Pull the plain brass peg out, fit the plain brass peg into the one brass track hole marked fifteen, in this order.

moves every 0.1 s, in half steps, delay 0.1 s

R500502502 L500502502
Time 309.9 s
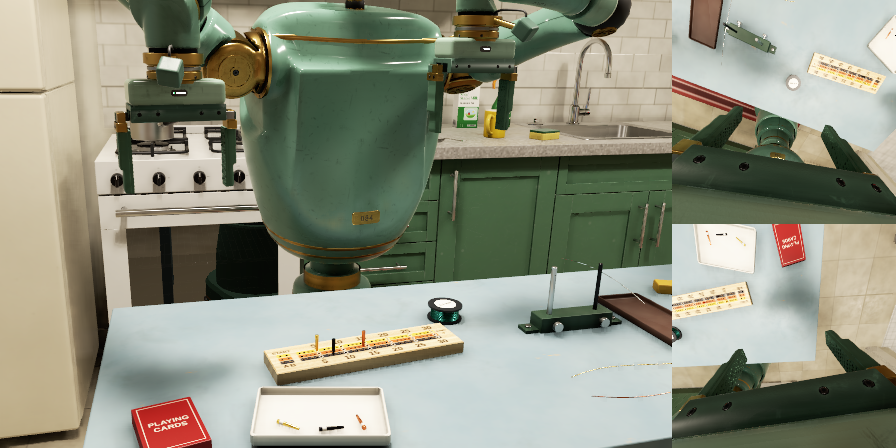C516 R452541440500600500409500459110e407460490 L552526485500600500409500458110e611480525

R498502500
R490502499500504500500
R478504498500512498500
R466506498500518496500e465518521
R454510499500524494500e452532526
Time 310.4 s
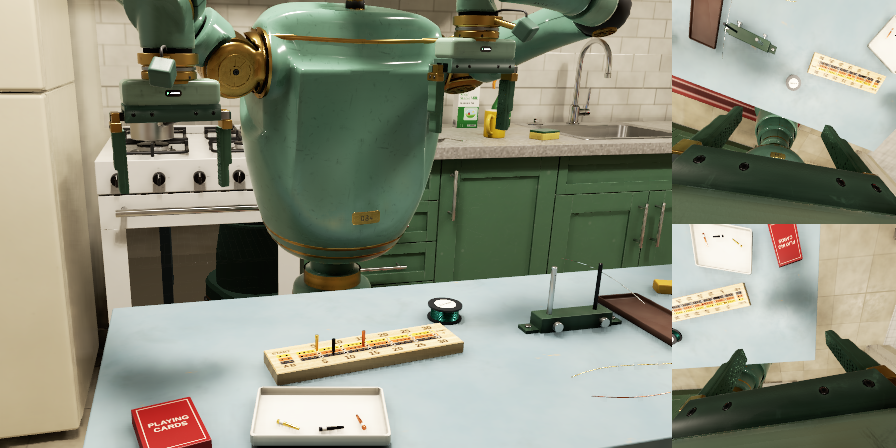C516 R449541440501600500406501465110e403462492 L552526486500600500409500458110e611481525

R446518502499530492500e448540530
R446528504501532490500e446550530
R450540508505534490500e446564526
R461552511509536487500e451578520
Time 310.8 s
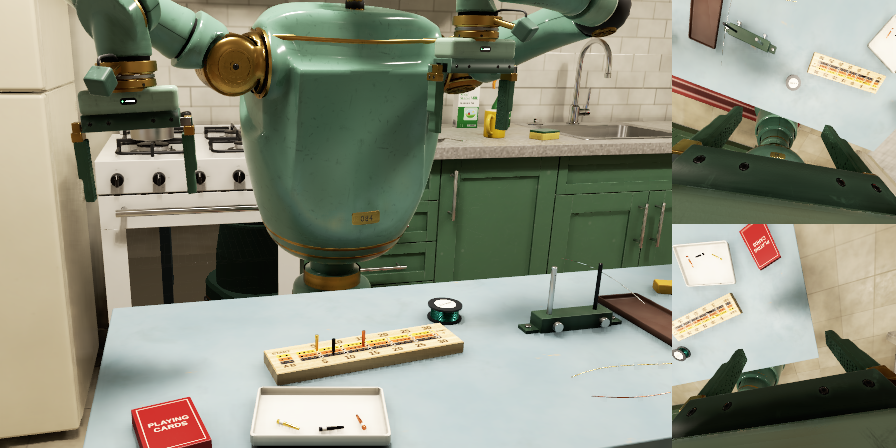C516 R438545440508600499401508487110e391475497 L552526486500600500409500458110e611480525

R477566514511534487500e459588513
R499576514515528487500e470600500
R525580514517522487500e483608487
R551578510515516489500e500608472 L500502500
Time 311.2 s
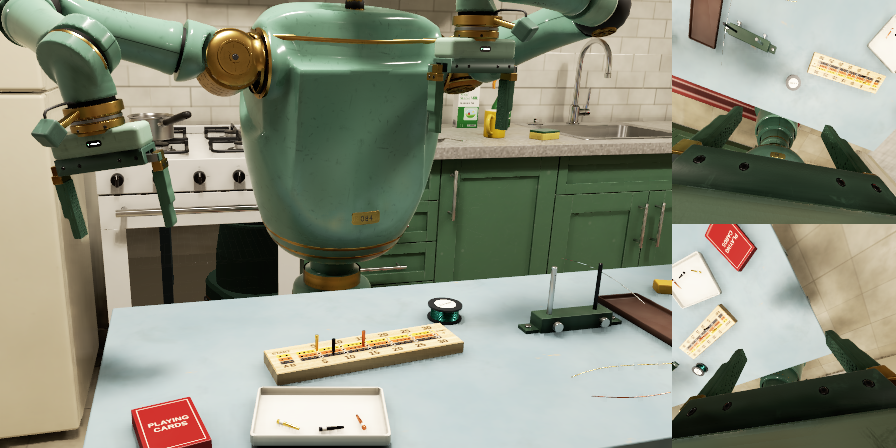C516 R435560443519598506402518511110e384497498 L552526486500600500409500458110e611481525

R577574509514510493500e517602459
R595566507514504497500e536596447
R608550502510496501500e554580436
R612538502504492504500e565560431
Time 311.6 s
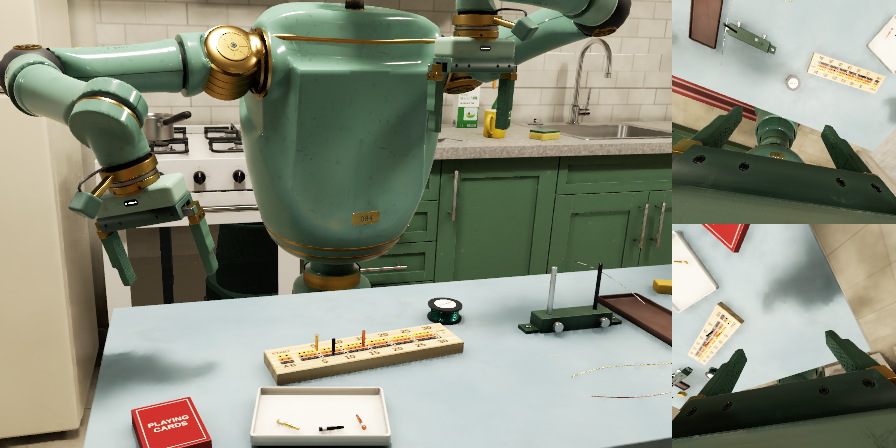C516 R453575444524596516404521519110e392519486 L552526485500600500409500458110e611480525

R612522498499488508500e571538431
R606512498493486513500e577524432
R596500495489486513500e578504436
R586494494485488513500e576490442
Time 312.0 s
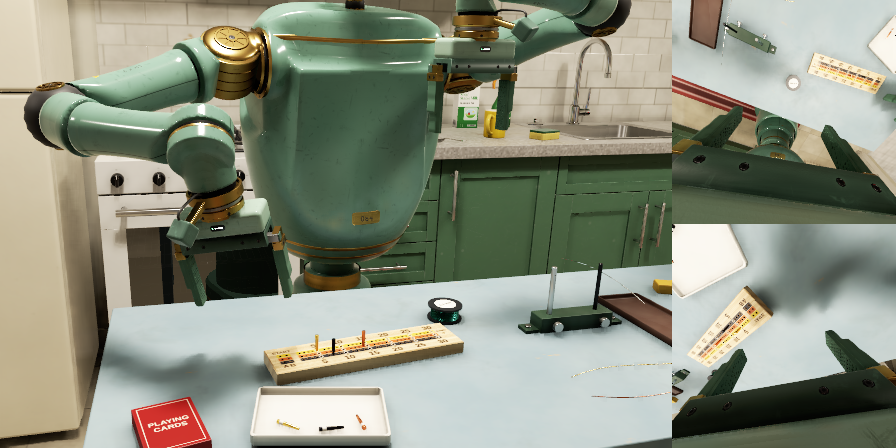C516 R476579444515598516401514510110e409525471 L552526485500600500409501458110e611480525

R574490493483488515500e569484453
R560486494483490513500e563478461
R546486495485492511500e550476470
R532490496489494509500e537480479
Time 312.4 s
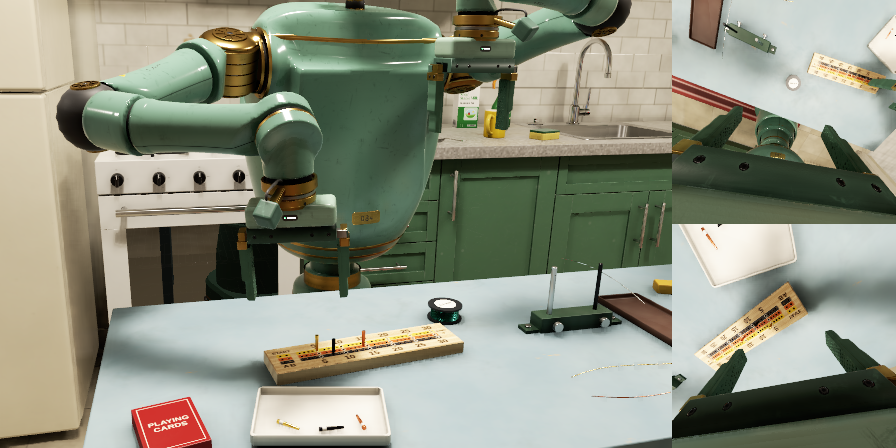C516 R491576442504600505400504501110e422521462 L552526485500600500409500458110e611480525

R522494494492496505500e525484486
R510496497496498502500
hold
hold
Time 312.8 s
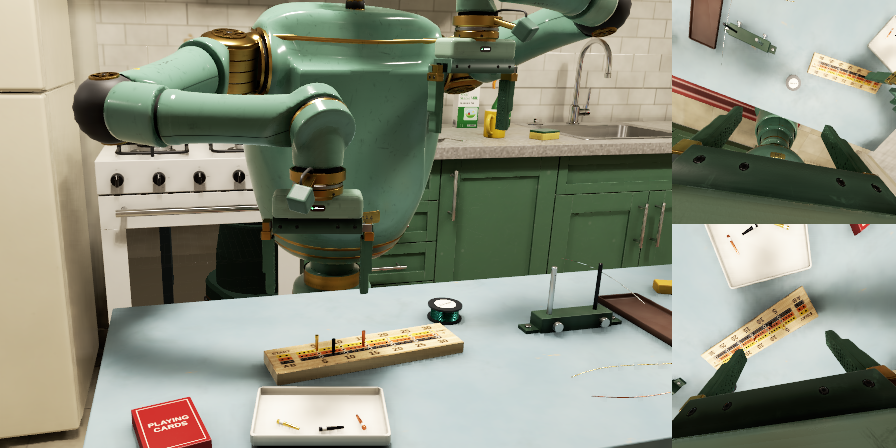C516 R495575441500600500400500498110e426520461 L552526485500600500409500458110e611481525

hold
hold
hold
R500504502
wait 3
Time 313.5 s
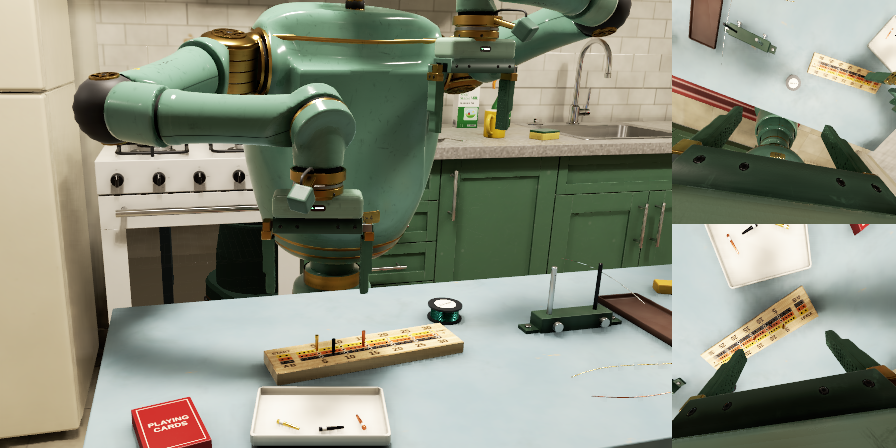C516 R495575441500600500400500498110e426520461 L552526485500600500409500458110e611481525

R500504500500500500460 L489512489498500504460
R500508500500500500460 L478526472497500508460
R498512500500500500460 L465540454495500512460
R498516502498500500460 L456552443493500515460
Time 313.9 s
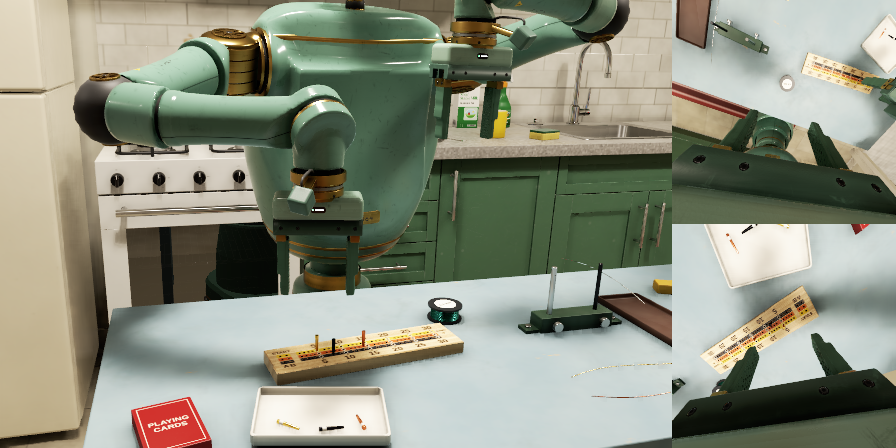C516 R495576441500600500400500498064e426520461 L547531480495600498409495458058e608485522

R500516502498500500460 L453560437493498517460
R500516502500500500479 L451566437493498517470
R500516500 L454570439491500517500
R500518500 L456574441491500517500
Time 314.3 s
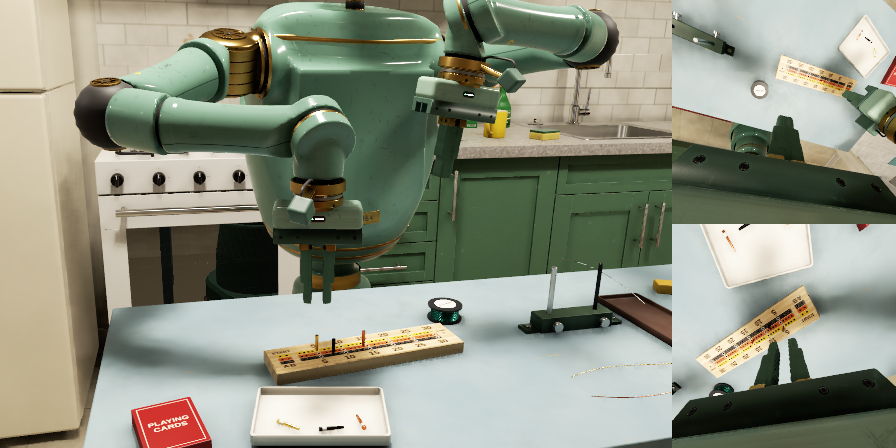C516 R495579441500600500400500498014e426522461 L537545466483598494411482458000e602497515

R500518502 L458578445491498517500
R500516502 L460580451491498517500
R500516500 L465584456491500517500
R500516500 L471588462491500517500e480574497
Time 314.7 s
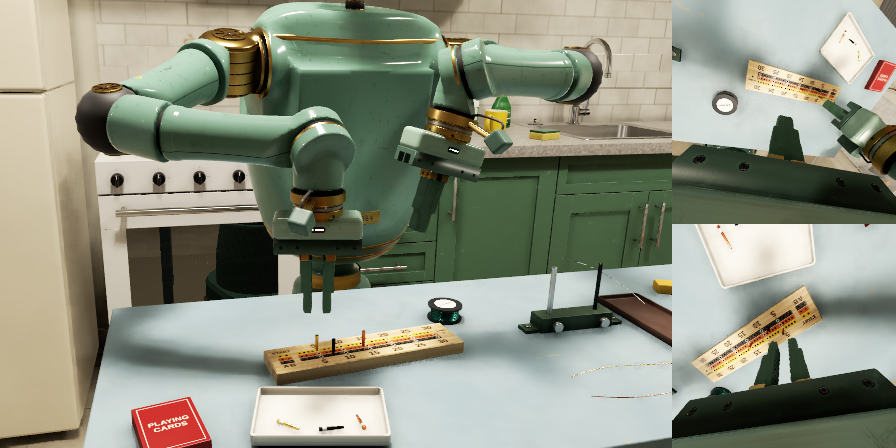C516 R495583441500600500400500498014e426524461 L529562455471595489414470459000e596512511

R500516502 L476590470491498517500
R500514502 L482586477491498517500
R500512502 L487572487491500517500
R500510502 L491558493491500517500
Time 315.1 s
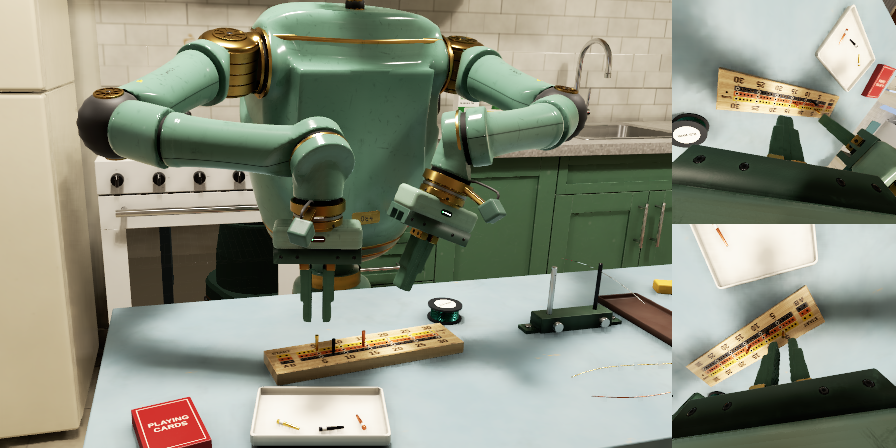C516 R495585441500600500400499498014e426525462 L524580450460590484419457460000e593527513

L496542496493498513500
R500506500 L498528500497498508500
L500512500498500504500
L500504500498500502500
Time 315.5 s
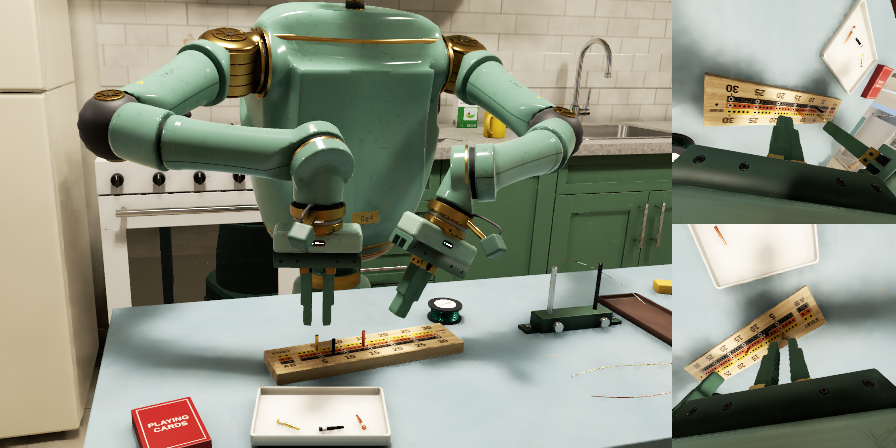C516 R495586441500600500400500498014e426526462 L524586449454587482422451461000e594533515

hold
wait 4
L498504502
hold
L500502500
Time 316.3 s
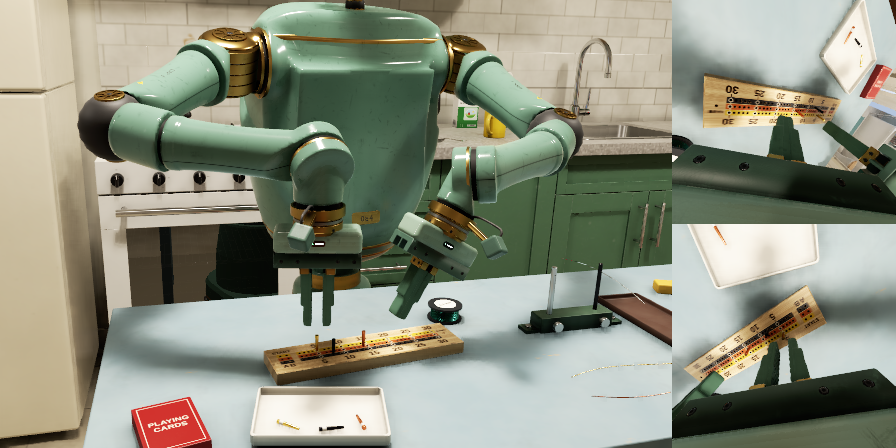C516 R495586441500600500400500498014e426526462 L524586449454587481422450461000e594534516

hold
hold
R500510502498500498500 L498510498500502500500
R500518502 L496520496
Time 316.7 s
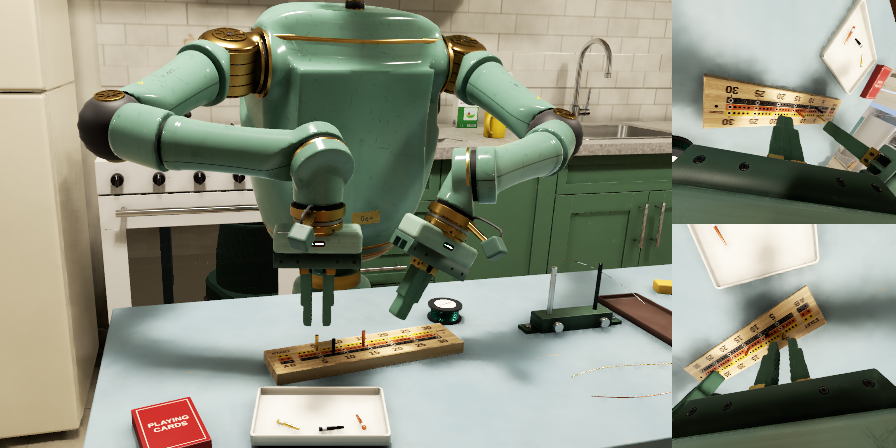C516 R495586441500600500400500498014e426526462 L524586449454587481422450462000e593534515

R498518502 L498526498
R500516500 L500528498
R500516500 L500526500
R500516502 L500522502
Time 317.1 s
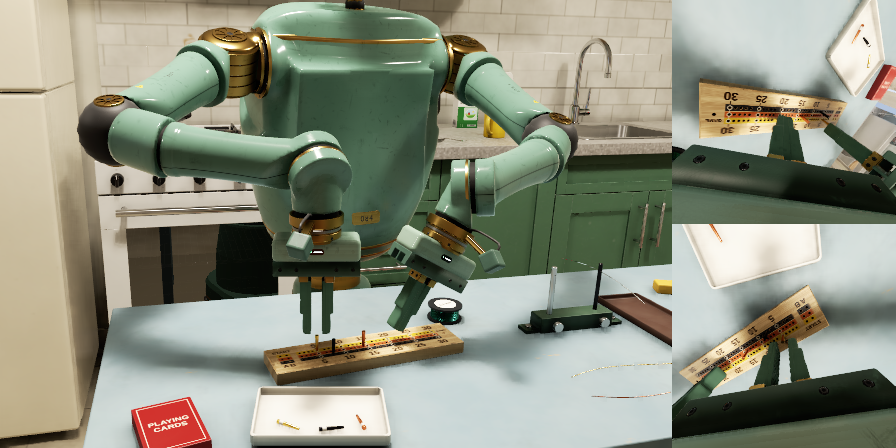C516 R495590441500600499400500498014e426528463 L523591448454587482422450462000e591536516

R500514500 L500516500
R500512500 L500512500
R500508500 L500510500
R500506502 L500512500
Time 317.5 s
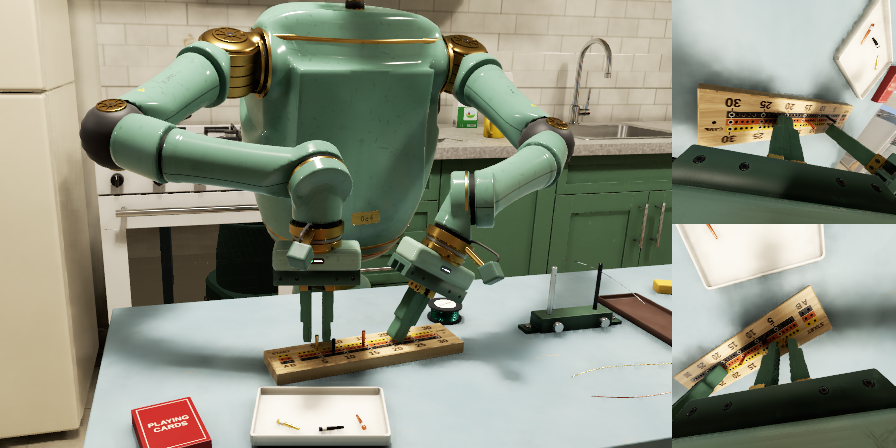C516 R495593441500600499400500498014e427529463 L523594448453587481422450462000e591537516

R500506500
hold
hold
hold
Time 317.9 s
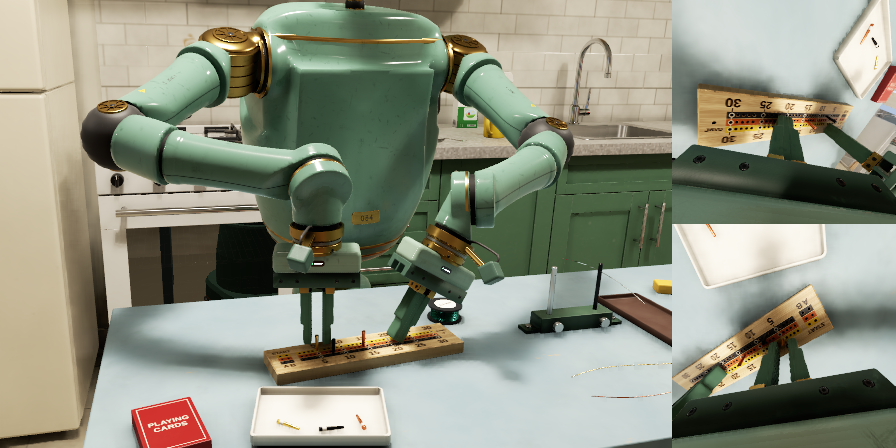C516 R495593441500600499400500498014e427529463 L523594448453586481422450462000e591538516

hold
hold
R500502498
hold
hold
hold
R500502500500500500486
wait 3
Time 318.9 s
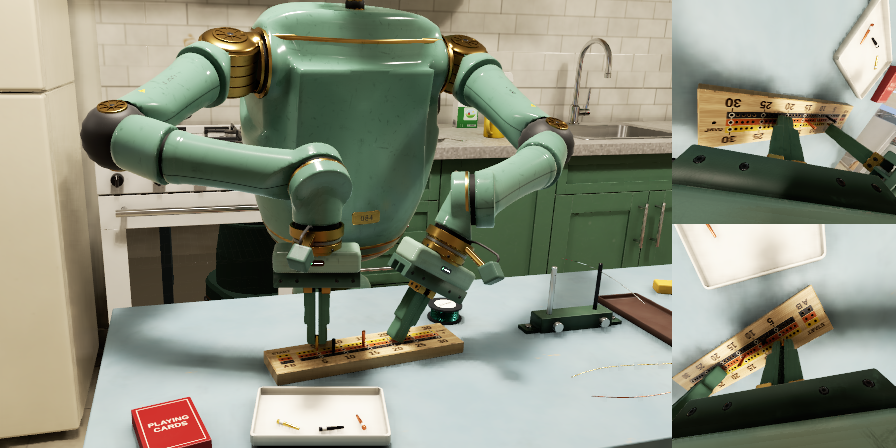C516 R495593441500600499400500498003e427529463 L523594448453586481422450462000e591538516

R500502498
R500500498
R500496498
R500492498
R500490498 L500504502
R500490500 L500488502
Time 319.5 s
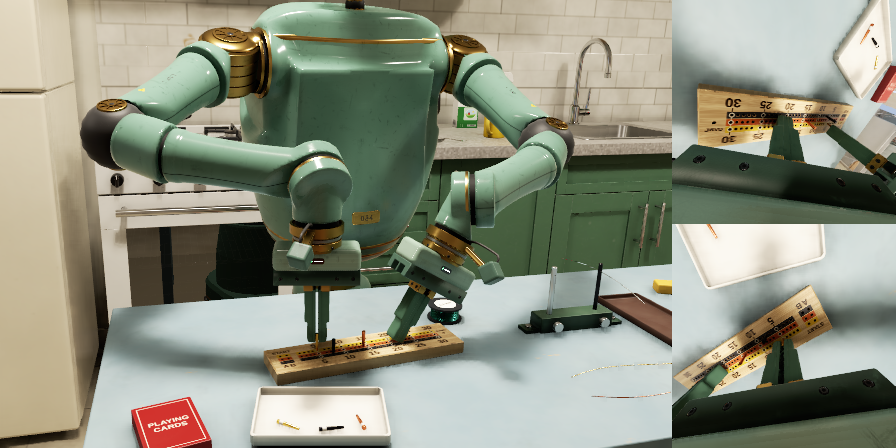C516 R495592441500600499400500498004e426528463 L523594448453586481422450462000e591537516

R506490504 L506466502
R517490509 L516448503
R533494516 L534444506
R554496522 L557440508e551468514
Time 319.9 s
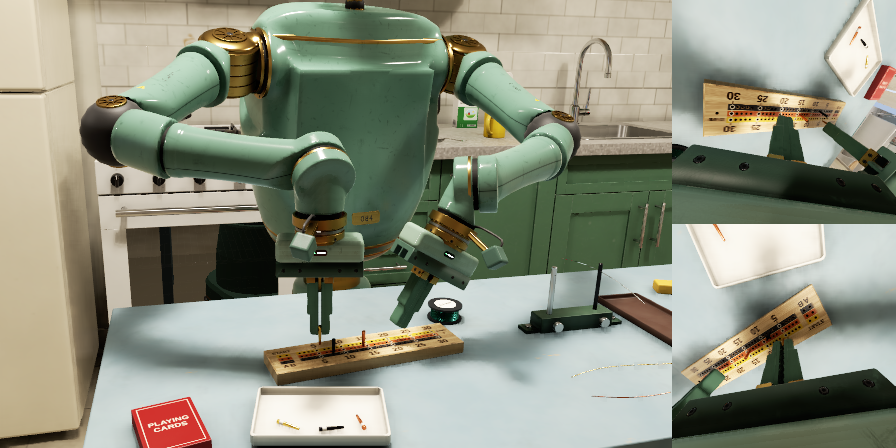C516 R498589442500600499400500498003e429528461 L526586449454587481422450462000e596532516

R562500524 L569444509
R556504522 L569456511
R537508515 L557468510
R519510509 L545478507
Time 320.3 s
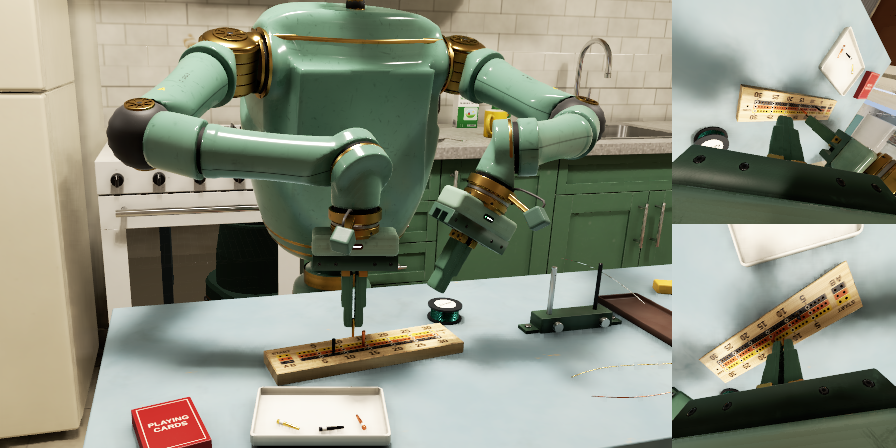C516 R510589447500600499400500498003e439529459 L540574451454587481422450462000e607527521

R508508503 L530486504
hold
R500502502
hold
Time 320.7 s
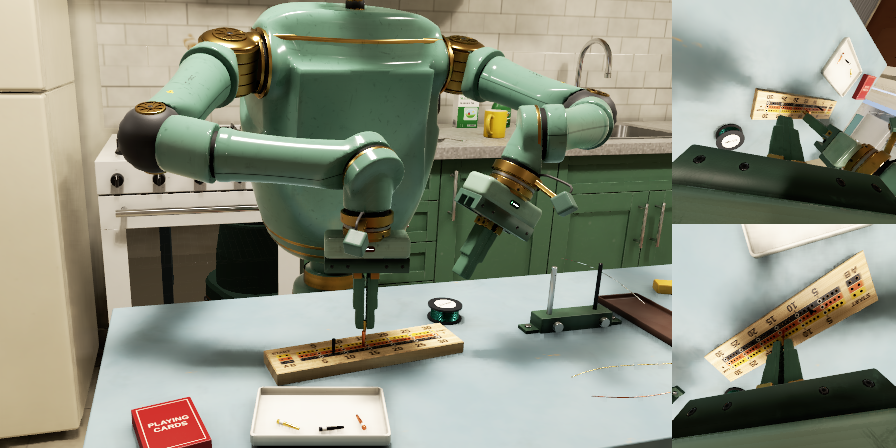C516 R511590447500600499400500498003e440529459 L545572451454587481422450462000e609525522

hold
hold
hold
R500502502 L500502500
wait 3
R500506502496500500500
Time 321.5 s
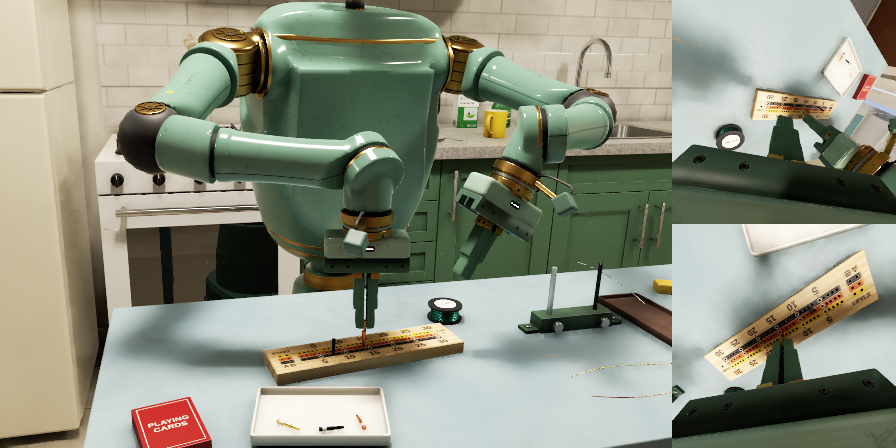C516 R511590447500600499400500498003e440529459 L545572451454587482422450462000e609525522

R500508502492500499500
R500508502492500499500
R500508500
R500508500
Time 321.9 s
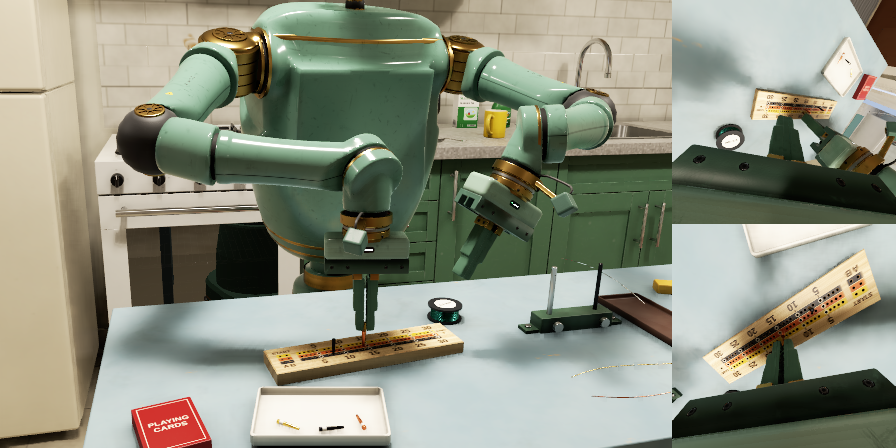C516 R512591448501600494400501498003e440530459 L545572451454587482422450462000e609525522

R500508500
R500510500
R500510500
R500512500
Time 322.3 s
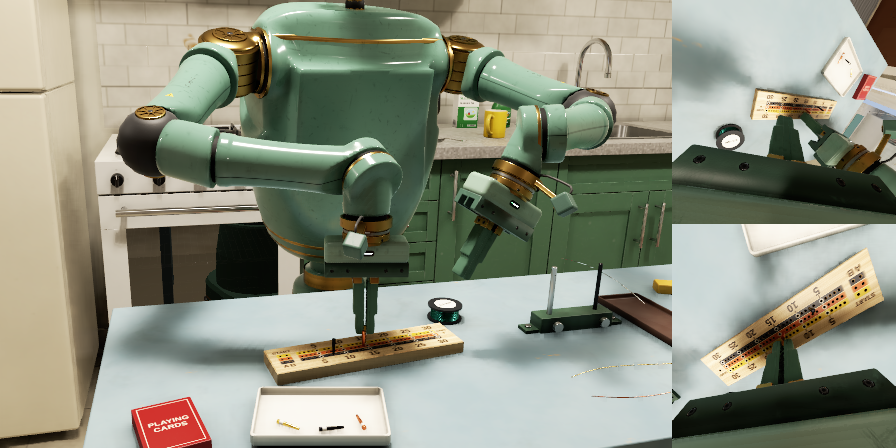C516 R512593448501600494400501498003e440531460 L545572451454587482422450462000e609525522

R500512500
hold
hold
R500506500 L500502500
R500502500
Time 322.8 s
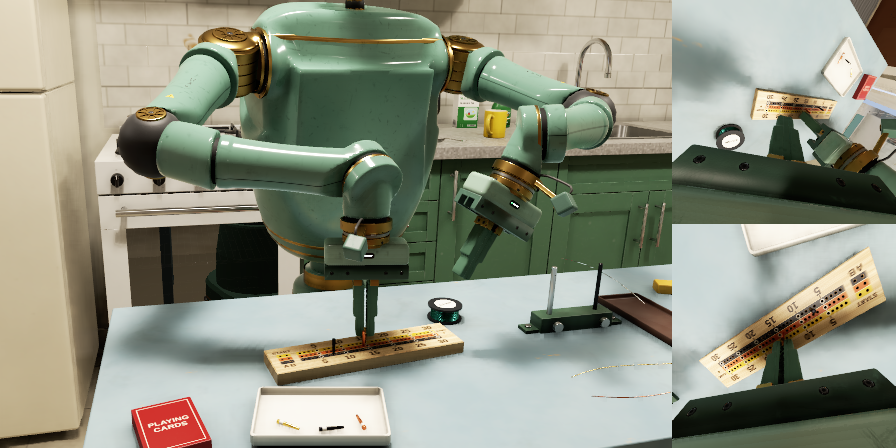C516 R512593448501600494400501498003e440531460 L545572451454587482422450462000e609526522

R500500500
R500498500
hold
R500498502
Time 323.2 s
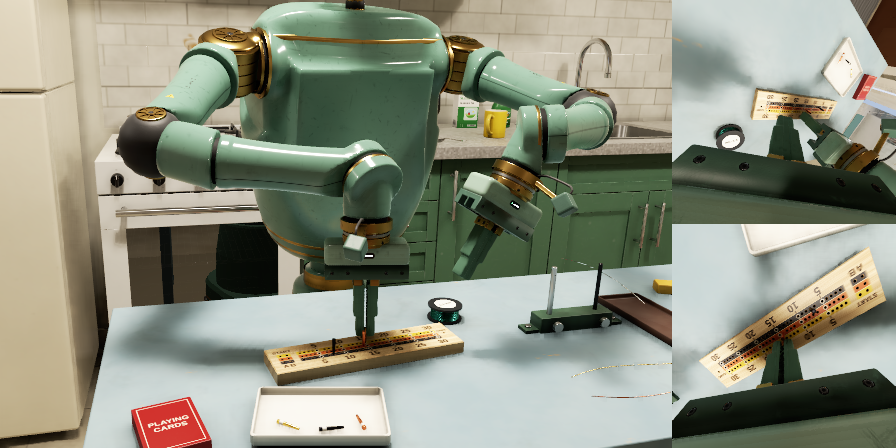C516 R512593447501600495400501498003e440531460 L545572451454587482422450462000e609525522

hold
hold
R500502500
R500506500
hold
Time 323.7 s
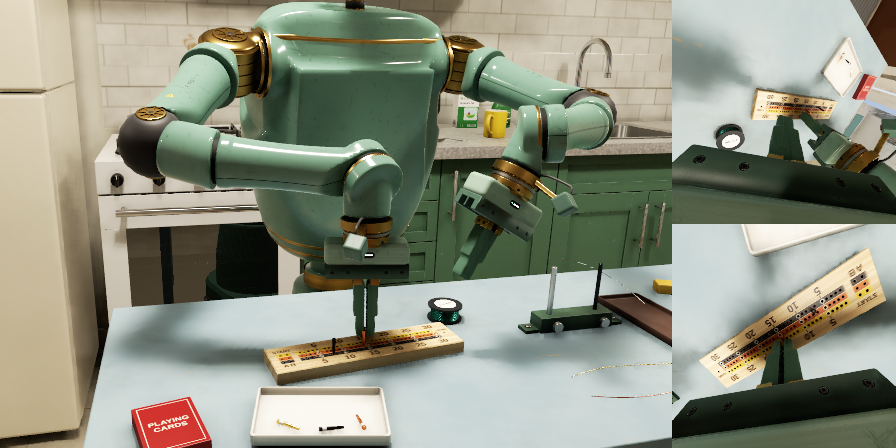C516 R512593447501600494400501498003e440531460 L545572451454587482422450462000e609525522

R498506502
hold
hold
R498506502502500502511
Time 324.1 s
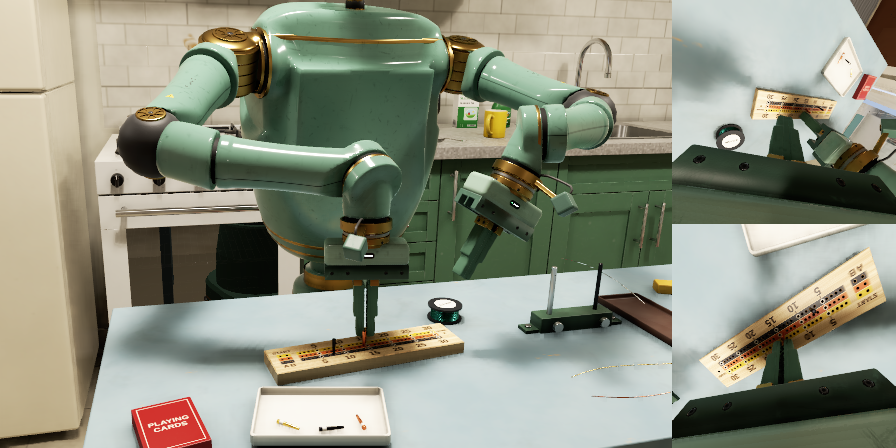C516 R512593447501600494400501498003e440531460 L545572451454587482422450462000e609525522

hold
R500504500500500500500
hold
R500498502
R500492502
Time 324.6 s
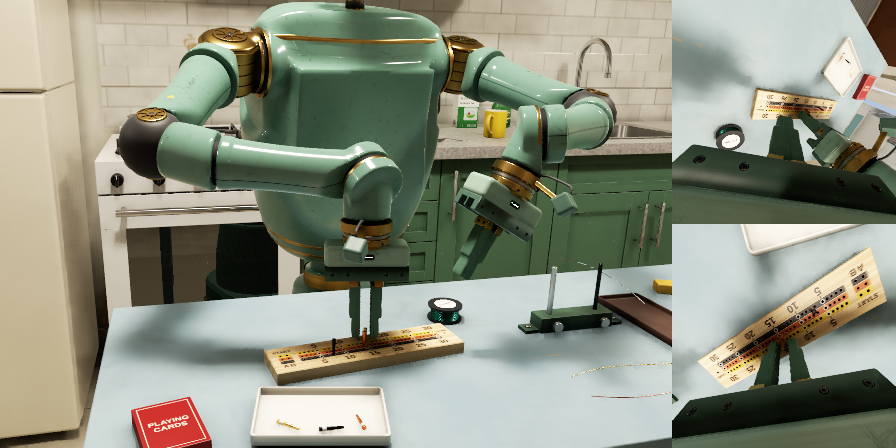C516 R512593448501600495400500498014e440531460 L545572451454587482422450462000e609525522

R500484500
R500474500
R498466502
R498462502
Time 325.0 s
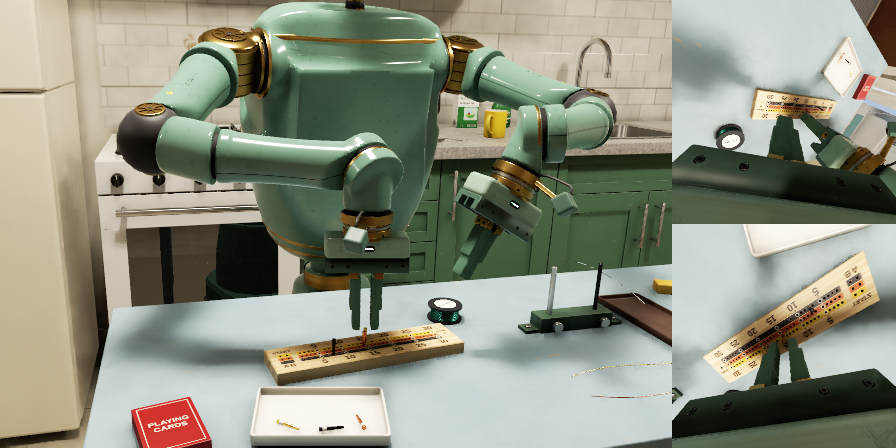C516 R512589448501600495400501498014e440528459 L545572451454587482422450462000e609525522

R496454506
R493444513
R491442517
R491450521
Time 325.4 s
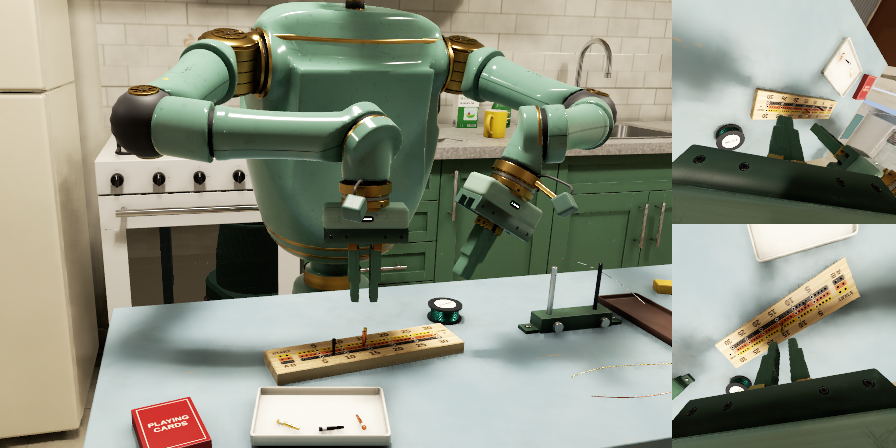C516 R511577449501600494400501498014e438520457 L545572451454587482422450462000e609525522

R491462519
R491472517
R495484512e498486498
Re500496500
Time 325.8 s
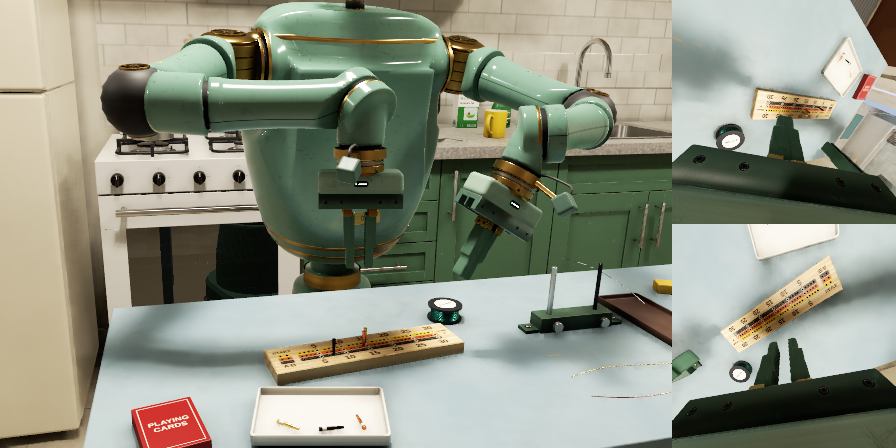C516 R509569453501600494400501498014e436516457 L545572451454587482422450462000e609526522

R500500500
R500500500
hold
hold
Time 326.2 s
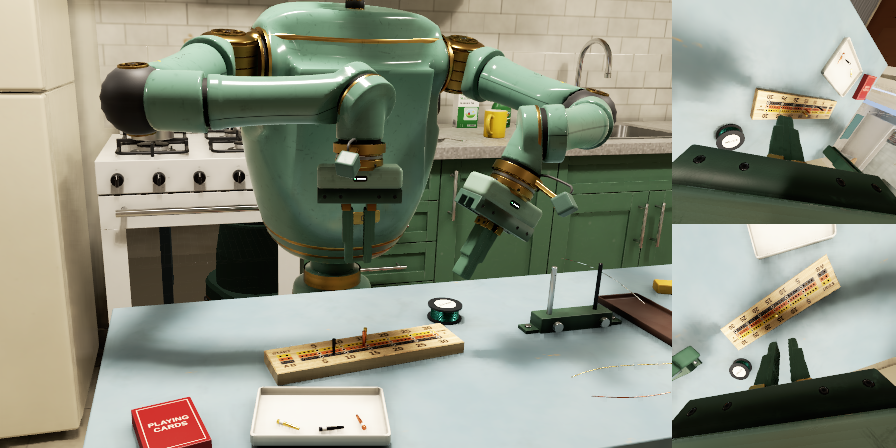C516 R509569453501600495400501498014e436516457 L545572451454587482422450462000e609525522

hold
hold
hold
hold
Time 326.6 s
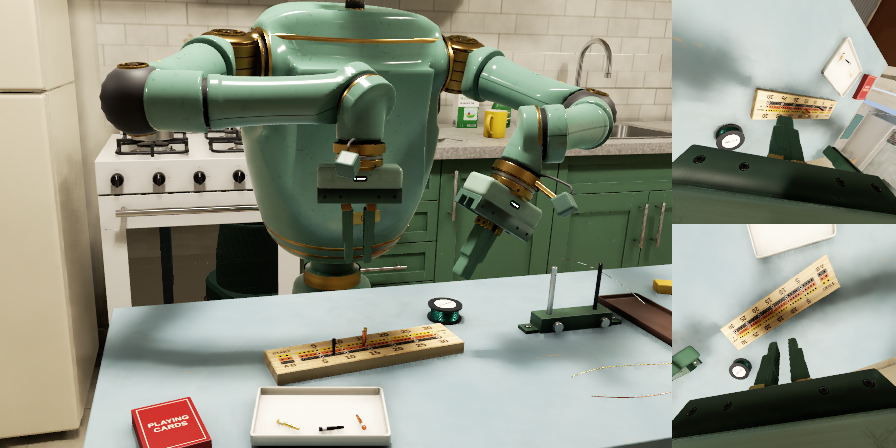C516 R509569453501600495400501498014e436516457 L545572451454587482422450462000e609525522

hold
hold
hold
hold
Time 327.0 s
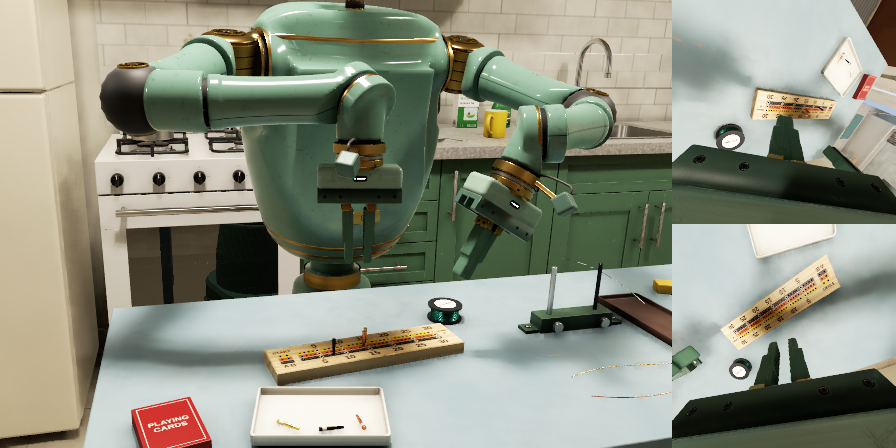C516 R509569453501600495400501498014e436516457 L545572451454587482422450462000e609525522

done
